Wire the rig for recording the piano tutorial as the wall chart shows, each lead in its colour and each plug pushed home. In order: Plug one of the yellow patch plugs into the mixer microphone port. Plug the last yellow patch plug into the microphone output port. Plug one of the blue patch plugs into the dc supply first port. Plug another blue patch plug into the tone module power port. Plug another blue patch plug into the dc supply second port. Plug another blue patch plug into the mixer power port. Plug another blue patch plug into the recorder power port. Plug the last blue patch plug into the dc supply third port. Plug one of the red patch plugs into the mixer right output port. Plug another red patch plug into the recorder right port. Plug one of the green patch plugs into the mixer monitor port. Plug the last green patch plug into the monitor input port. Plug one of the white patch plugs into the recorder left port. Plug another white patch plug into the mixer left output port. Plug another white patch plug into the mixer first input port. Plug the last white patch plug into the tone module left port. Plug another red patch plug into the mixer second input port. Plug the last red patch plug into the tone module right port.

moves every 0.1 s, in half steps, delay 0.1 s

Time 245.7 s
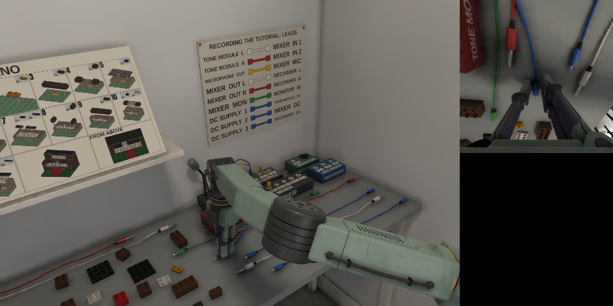C526 R485669443495599489568496427020e522593367

hold
R498502499
hold
hold
hold
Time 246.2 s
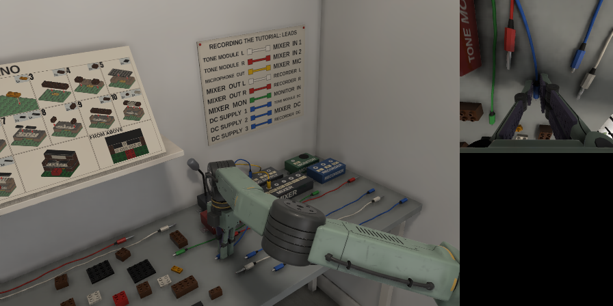C526 R485670443494599490568497427012e522594367

hold
hold
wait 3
R500496500
R500486500
R500464500
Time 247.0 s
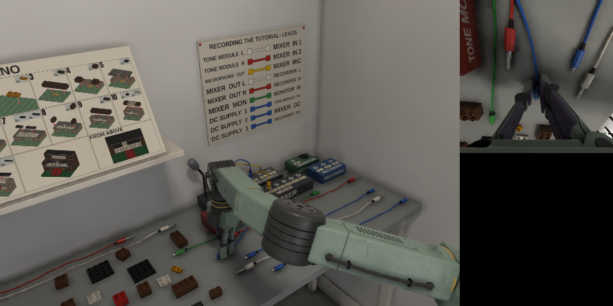C526 R485669443494599490568497427012e522594367

R500442500
R501422503503498497500e505482493
R500414504509494495500e502490486
R499422508522488490500
R498438514536484482500
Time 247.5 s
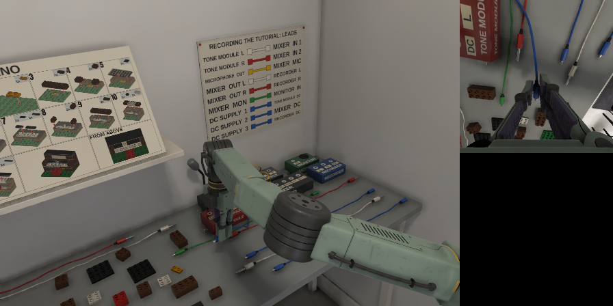C526 R485652444497600495570499429012e523589365

R497460516546478478500
R499476519552476474500
R497482523557474472500
R494480524562472472500
R495478522562472472500
